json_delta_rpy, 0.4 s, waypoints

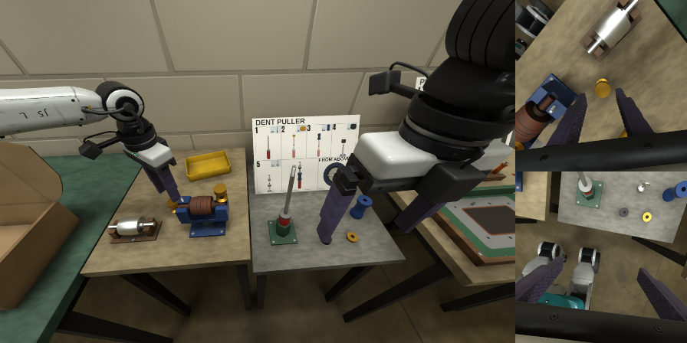R 280 -200 213, 0 0 -100, 0 -100 0, 128. L 510 203 86, 0 0 -100, 63 78 0, 50. Base. Camera 152 -10 475, 73 -9 -68, -12 -99 0

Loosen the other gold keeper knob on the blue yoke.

{"right": {"position": {"x": 0.0, "y": 0.0, "z": 0.1}}, "left": {"position": {"x": -19.2, "y": -58.2, "z": 82.0}, "rotation": {"roll": -0.3, "pitch": 0.1, "yaw": -54.2}}, "base": {"forward": -0.2, "left": 0.0, "turn_left": 0.0}}
